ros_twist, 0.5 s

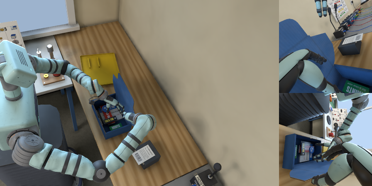R 543 -118 274, 34 33 -88, -70 72 0, 51, tips 13 8 105, 18 72 105, 4 72 105. L 487 16 156, 13 -33 -94, -87 42 -27, 78, tips 13 6 105, 18 -83 106, 4 -87 105. Base. Camera 258 -706 1376, 27 54 -80, 95 -30 12

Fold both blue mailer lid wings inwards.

right_twist: {linear: {x: 0.000, y: 0.001, z: 0.000}, angular: {x: 0.00, y: 0.00, z: 0.00}}
right_gripper: {position: 0.052}
right_thumb: {thumb_x: 0.000, thumb_y: 0.000, thumb_z: 0.000}
right_index: {index_x: 0.000, index_y: 0.000, index_z: 0.000}
right_middle: {middle_x: 0.000, middle_y: 0.000, middle_z: 0.000}
left_twist: {linear: {x: -0.025, y: 0.089, z: 0.068}, angular: {x: 0.21, y: -0.29, z: -0.61}}
left_gripper: {position: 0.064}
left_thumb: {thumb_x: 0.000, thumb_y: -0.005, thumb_z: -0.002}
left_index: {index_x: -0.001, index_y: 0.010, index_z: -0.002}
left_middle: {middle_x: 0.000, middle_y: 0.015, middle_z: 0.000}
cmd_vel: {linear: {x: 0.000, y: 0.000}, angular: {z: 0.000}}
